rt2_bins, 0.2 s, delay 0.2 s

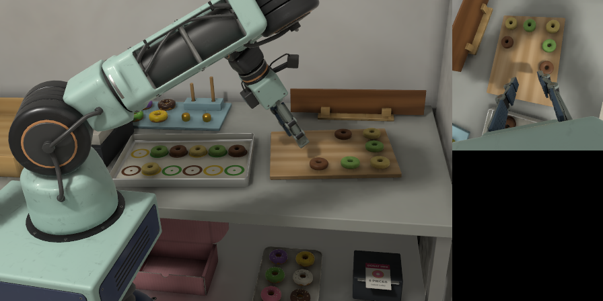R 546 -253 80, 27 -39 -88, -83 -56 -1, 52. Camera -559 -437 664, 83 27 -49, 26 -96 -8

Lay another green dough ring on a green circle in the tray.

0 124 95 125 126 128 148 159
